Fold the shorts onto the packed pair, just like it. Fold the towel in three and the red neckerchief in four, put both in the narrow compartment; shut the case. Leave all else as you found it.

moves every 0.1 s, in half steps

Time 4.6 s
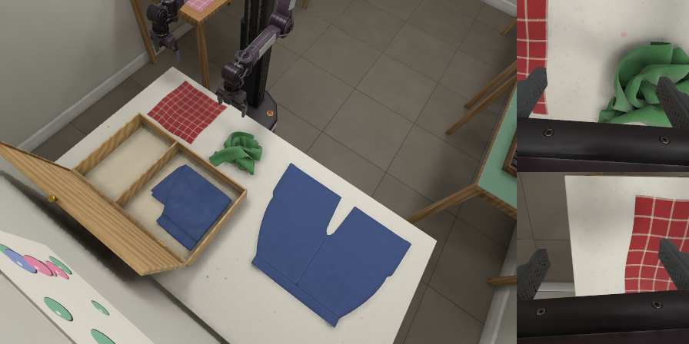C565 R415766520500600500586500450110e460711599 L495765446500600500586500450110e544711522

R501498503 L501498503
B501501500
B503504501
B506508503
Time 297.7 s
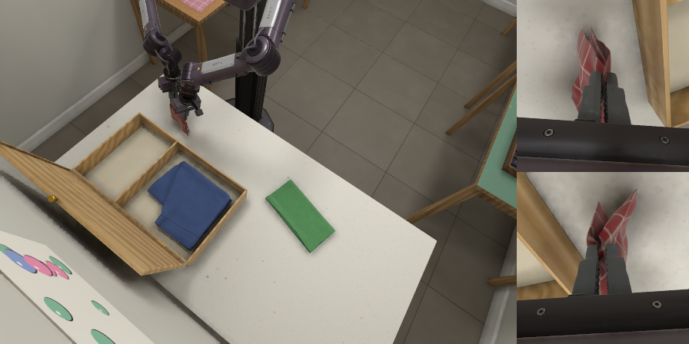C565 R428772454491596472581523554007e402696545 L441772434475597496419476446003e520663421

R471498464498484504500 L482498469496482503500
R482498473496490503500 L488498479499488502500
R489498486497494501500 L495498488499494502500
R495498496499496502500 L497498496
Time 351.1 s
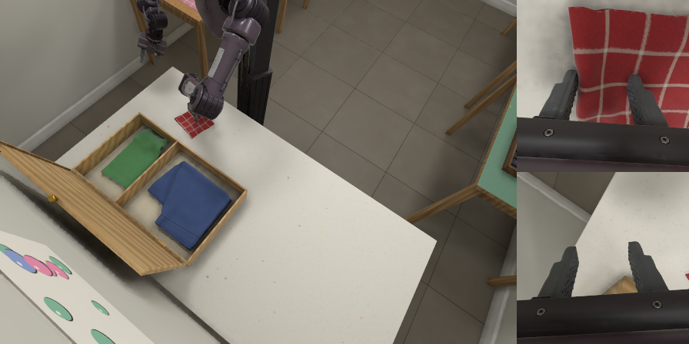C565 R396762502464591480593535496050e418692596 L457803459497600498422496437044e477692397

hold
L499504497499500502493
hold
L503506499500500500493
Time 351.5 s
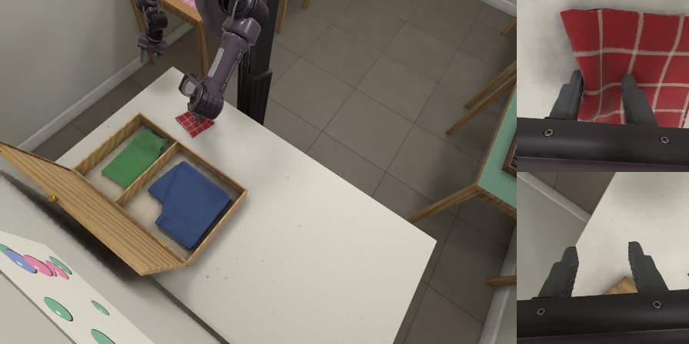C565 R396762502465591480593535496050e418692596 L457803459496600497422495437031e477692397

hold
hold
hold
L504506500500500500494
hold
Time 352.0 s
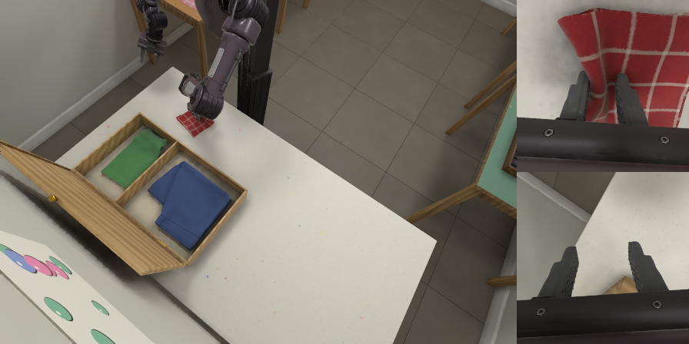C565 R396762502465591480593535496050e418692596 L457803458496600497423495437025e477692397

L504504500501500498494
hold
L504506500501500498493
hold
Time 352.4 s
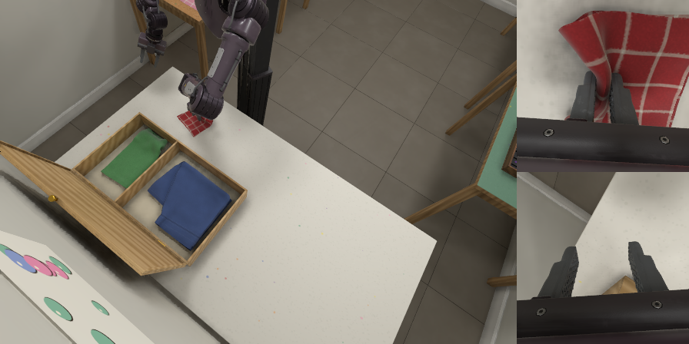C565 R396762502465591480593535496050e418692596 L457803458496600497423495437013e477692397

L504506500500500500495
hold
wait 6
L504504500
hold
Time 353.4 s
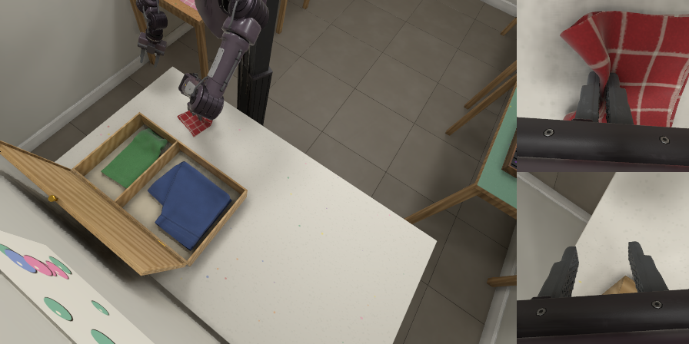C565 R396762502465591480593535496050e418692596 L457803459496600497423495437006e477692397

L503506499501500498495
hold
hold
hold
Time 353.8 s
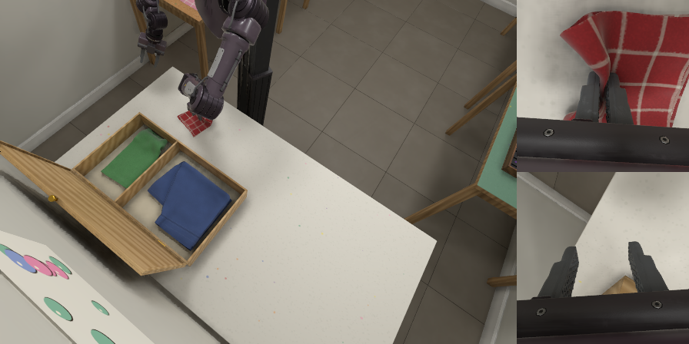C565 R396762502465591480593535496050e418692596 L457803459497600497423496437006e477692397

hold
hold
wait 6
L502500496499500502500
L502492496
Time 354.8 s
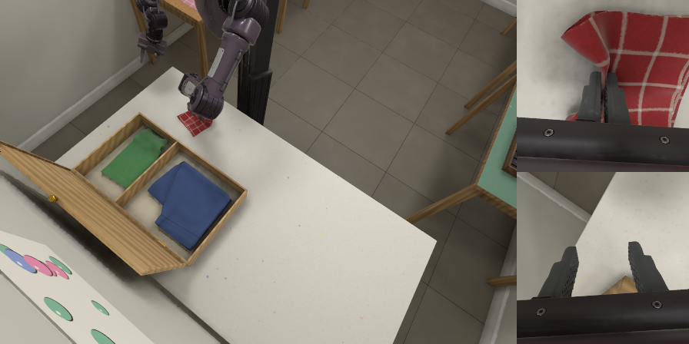C565 R396762502465591480593535496050e418692596 L457803458496600497423495437003e477692397

L497480496499500502500
L495468496498500504500
L495462493496500503500
L491460491496500503500
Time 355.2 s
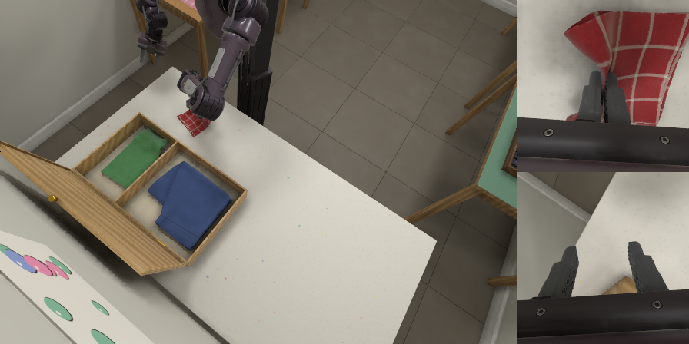C565 R396762502465591480593535496050e418692596 L456796457495600496423493437003e478690395

L489460490498502504500
L487462489498502504500
L487466489497502501500e489480490
L489470490497504501500
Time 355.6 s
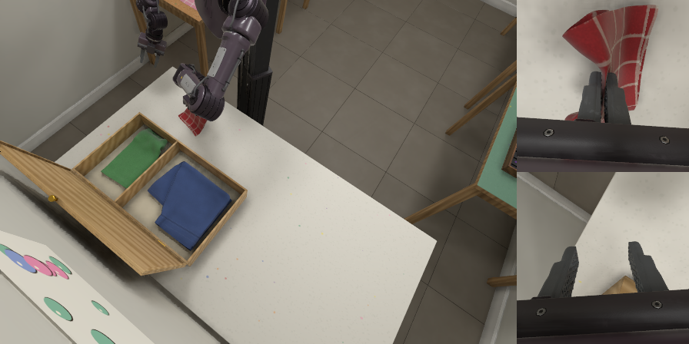C565 R396762502465591480593535496050e418692596 L453788455492600494422491438003e477686392

L493478492
L496486494499502502500
hold
hold
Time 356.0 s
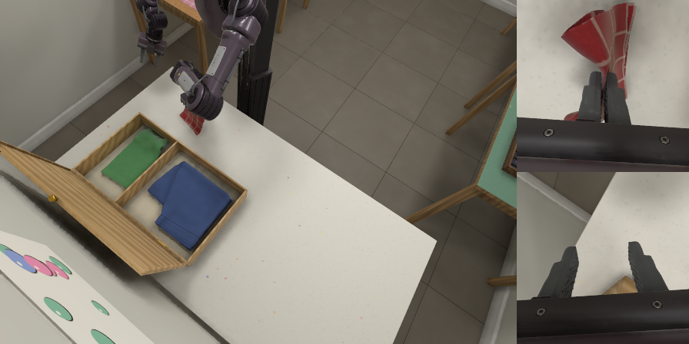C565 R396762502465591480593535496050e418692596 L451785454491599494421489440003e477684391

hold
L502498501
hold
L502494501500502500500
L501486498498506499500
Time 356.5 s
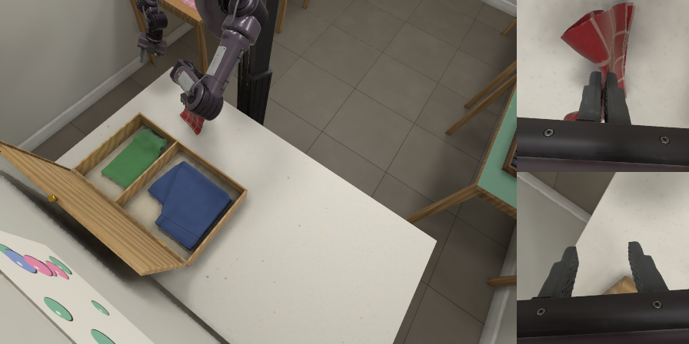C565 R396762502465591480593535496050e418692596 L451784454491599494421489440003e477684391

L495470496499512497500
L489452495497518496500
L487440491495524496500
L484434488495530496500e470454494
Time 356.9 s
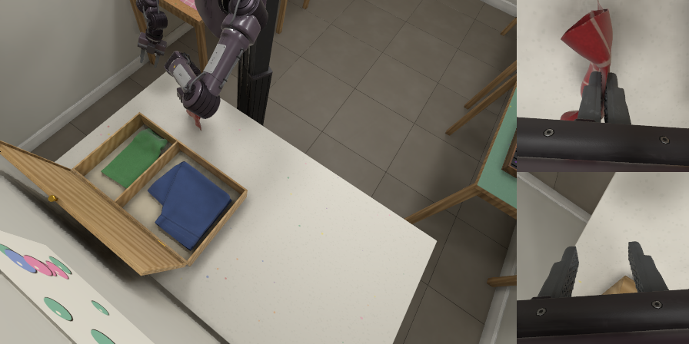C565 R396762502465591480593535496050e418692596 L449774452493599493413490452003e474679390

L482438487495534496500e462440495
L480448486495534496500e461436498
L481458484495534496500e466436501
L478462480495534497500e478444500
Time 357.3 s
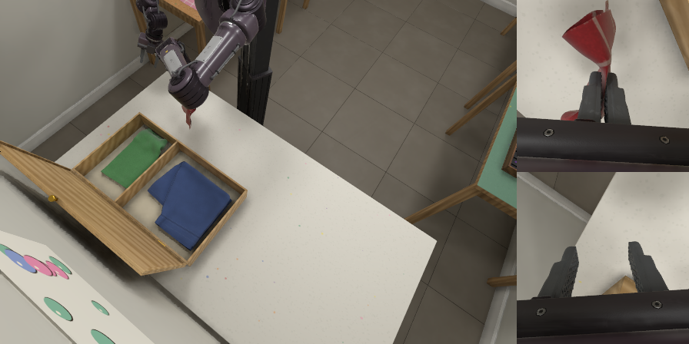C565 R396762502465591480593535496050e418692596 L444763449494599491403492476003e466666389

L477464480495534497500e485450499
L477468480495534497500e485448499
L475470479494532499500e488450496
L476472477494532499500e497462496
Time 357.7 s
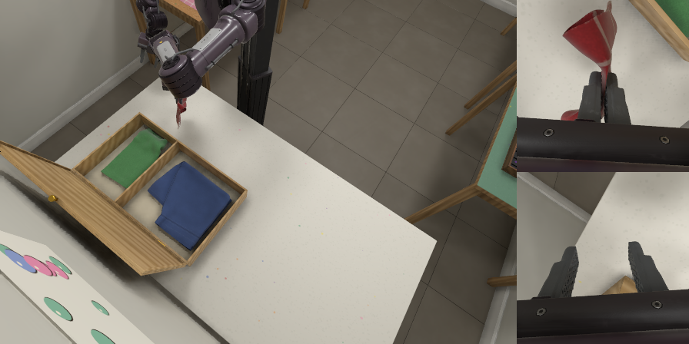C565 R396762502465591480593535496050e418692597 L438755444493599489400493502003e463654389

L477476475494534499500e504470491
L475482474496534500500e509476495
L475488474495532497500
L473490473495532497500
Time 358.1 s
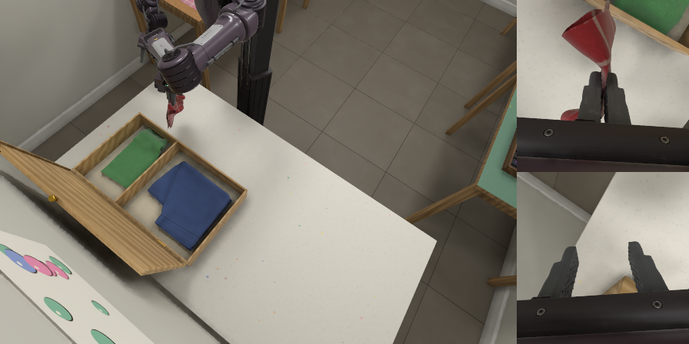C565 R396762502465591480593535496050e418692597 L432751438491599486404495528003e464649388

L474492476494534499500
L474496476492534498500
L475498474491532496500
L474496472491532496500
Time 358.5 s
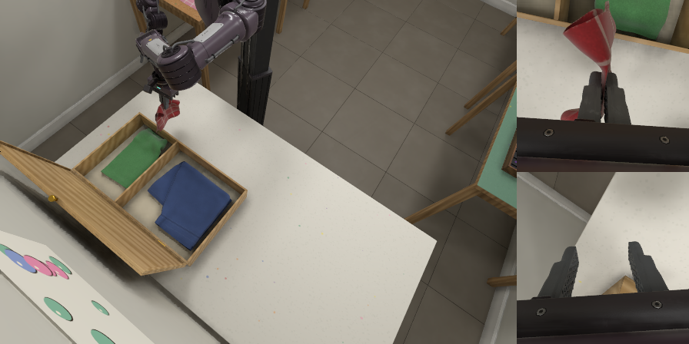C565 R396762502465591480593535496050e418692597 L426750433490598484414500552003e464646388

L474496472490532497500e500498500
L475498474490532497500
L476498472490532497500
L474496472490532497500
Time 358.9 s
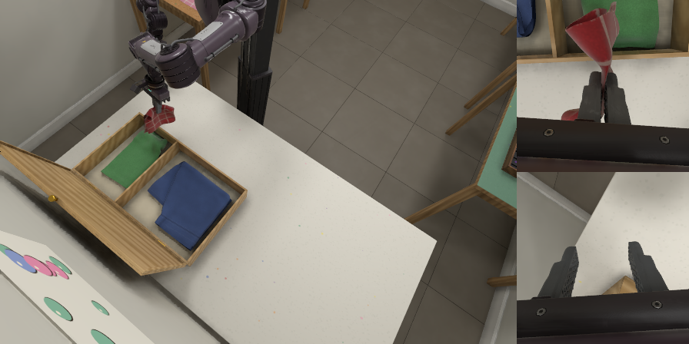C565 R396762502465591480593535496050e418692597 L419750426488597479430506571003e463645389

L472496471488532496500
L472498471488532496500
L473498469488532496500
L473496469488532496500
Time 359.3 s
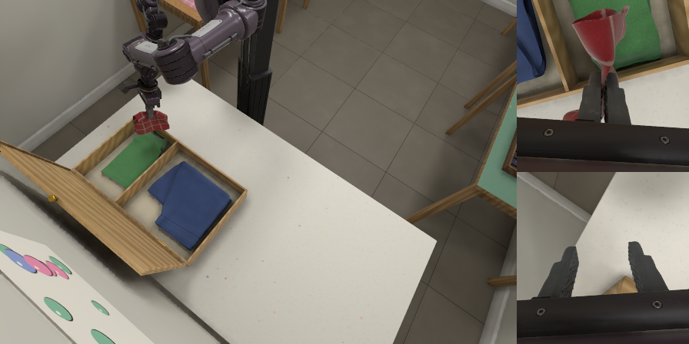C565 R396762502465591480593535496050e418692597 L413750420485595474450515585003e462643390

L471498468490532497500
L472498466490532497500
L470498465488532496500
L470498465488532496500
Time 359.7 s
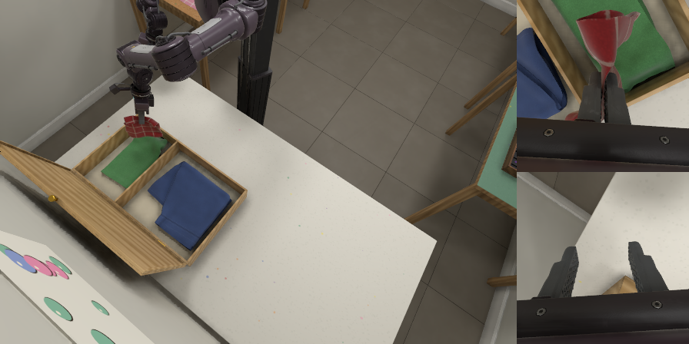C565 R396762502465591480593535496050e418692597 L406750412481594471473524593003e462641390

L468498464490532497500e504502497
L468500462491534496500e504506495
L467502459489534495500e499514497
L466506456487532494500e498518499
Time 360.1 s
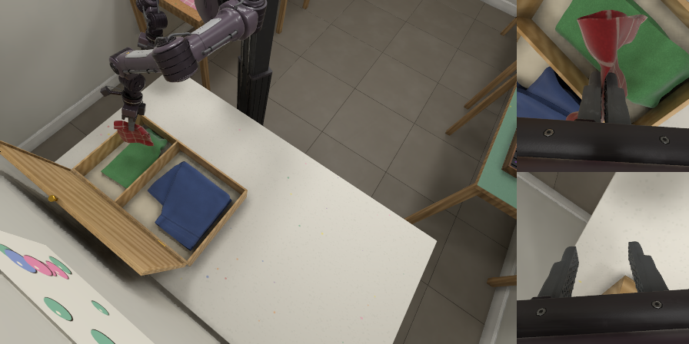C565 R396762502465591480593535496050e418692597 L398750404476592469498532595003e462641390

L465510454487532491500e494520504
L462510455487534491500e488516507
L462514455487532489500e488522510
L462518455488530492500e489528508
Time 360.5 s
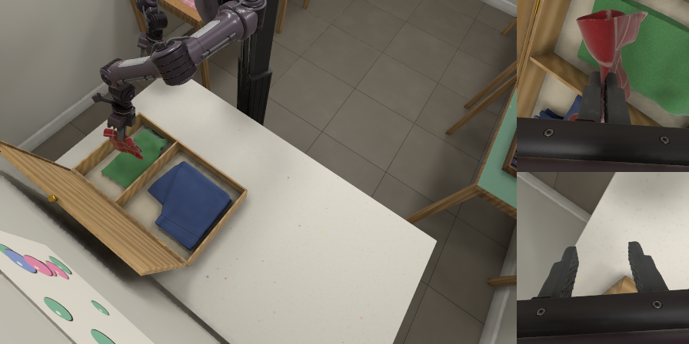C565 R396762502465591480593535496050e418692597 L389753393475591466524540588003e461646391

L466522456490528493500e487526514
L468524457491526491500e480524517
L470532461493522492500e482540518
L476544468494518495500e480548522
